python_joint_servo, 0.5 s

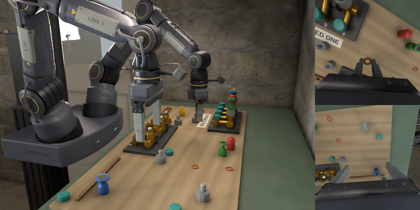R joints 5 20 3 92 -23 68 6, 468 -287 196, 0 0 -100, 1 -100 0, 110. L joints -18 43 -9 88 -17 54 44, 520 121 97, 1 0 -100, 38 -93 0, 24. Torso joints 512. Base. Camera 715 -909 447, -32 91 -27, 94 33 -3
right.servo_j([0.093, 0.357, 0.058, 1.613, -0.399, 1.184, 0.106])
right.gripper.move(0.110)
left.servo_j([-0.320, 0.749, -0.150, 1.533, -0.299, 0.948, 0.776])
left.gripper.move(0.024)
torso.move(0.512)
base.move(0.000, 0.000, 0.000)

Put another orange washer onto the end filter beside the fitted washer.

right.servo_j([0.092, 0.358, 0.058, 1.612, -0.399, 1.184, 0.106])
left.servo_j([-0.345, 0.437, -0.112, 1.930, -0.377, 0.896, 0.606])
left.gripper.move(0.020)
